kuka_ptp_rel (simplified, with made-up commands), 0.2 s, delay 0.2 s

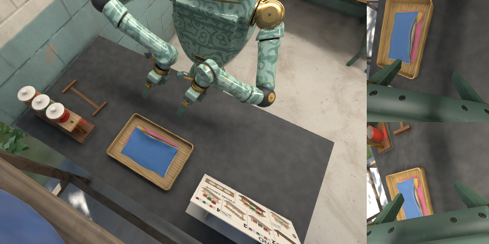R joints 117 16 -119 115 -130 95 -15, 449 -101 194, 36 -27 -90, -93 2 -38, 110. L joints 53 27 -48 123 91 -126 18, 454 76 197, 36 -27 -89, -92 2 -38, 110. Torso joints 343. Base. Camera 835 287 1035, -33 -20 -92, -47 88 -2

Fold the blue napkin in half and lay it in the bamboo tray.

END
